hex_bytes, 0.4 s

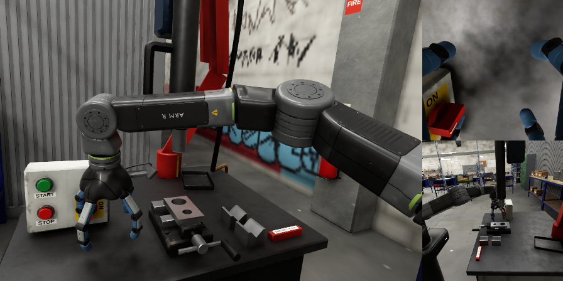R -202 311 533, -2 98 19, -32 17 -93, 112, tips 0 -63 146, 64 0 146, 0 64 146, -68 1 146. Camera 1157, 2 19 98, 100 -8 0

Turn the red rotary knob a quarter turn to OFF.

84F90077D80080080041180080080080080080080080080080F7FC802
